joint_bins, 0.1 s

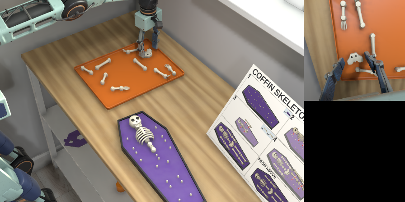R joints 3 80 24 32 -25 70 -90, 730 47 847, 1 1 -100, -98 -18 -1, 67. Torso joints 410. Base. Camera -65 -1081 1930, 41 57 -71, 81 -58 1

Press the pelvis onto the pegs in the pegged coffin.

128 128 128 128 128 128 128 124 128 128 128 128
